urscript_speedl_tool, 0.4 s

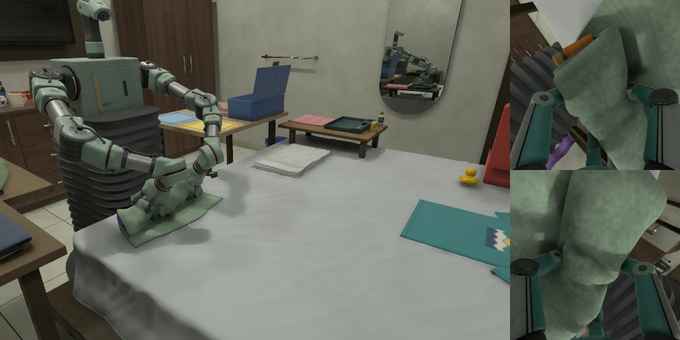R -390 536 1005, -60 71 37, -61 -71 37, 60, tips 0 -50 146, 18 13 144, -34 24 146. L -295 537 1156, -61 71 37, 61 71 -37, 54, tips 0 46 146, 21 -15 145, -26 -19 146. Base. Camera 597, 0 37 93, 100 0 0

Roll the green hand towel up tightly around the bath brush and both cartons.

speedl(in_tool([0.001, -0.012, -0.010, 0.26, 0.00, -0.01]), a=5) # right
rq_move(243) # right
set_thumb([0.000, 0.044, -0.014]) # right
set_index([-0.047, -0.025, -0.032]) # right
set_middle([0.052, -0.030, -0.026]) # right
speedl(in_tool([0.001, 0.018, -0.012, -0.25, 0.00, 0.00]), a=5) # left
rq_move(182) # left
set_thumb([0.000, 0.007, 0.004]) # left
set_index([0.025, -0.014, 0.007]) # left
set_middle([-0.023, -0.012, 0.007]) # left
set_base([0.000, 0.000, 0.000])
